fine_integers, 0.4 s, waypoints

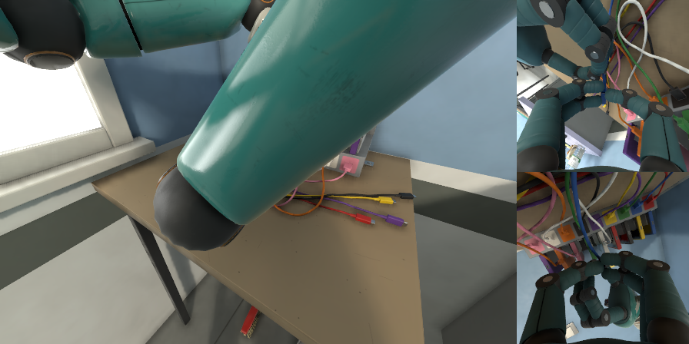R 492 187 102, 96 21 -20, -14 94 32, 0, tips 0 -8 128, 12 5 130, -12 5 129. L 505 149 110, -23 -41 -88, 84 38 -39, 1, tips 0 11 130, 12 -6 130, -12 -8 131. Base. Head 29 32. Camera 187 43 251, 74 40 -53, 48 -88 0
49219,18672,10221,985,17834,3954,0,0,-763,12836,1152,524,12956,-1151,526,12945,50504,14941,10976,15669,25981,-7560,138,0,1130,12971,1151,-643,13041,-1152,-794,13087,0,0,0,4976,5621

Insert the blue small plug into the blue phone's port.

48836,18669,10309,975,17839,3960,1272,0,-1575,12908,1152,1533,13024,-1151,1510,13004,50525,14927,10991,15675,25973,-7562,0,0,-392,11859,1151,610,12204,-1152,556,12206,7,0,0,4984,5622
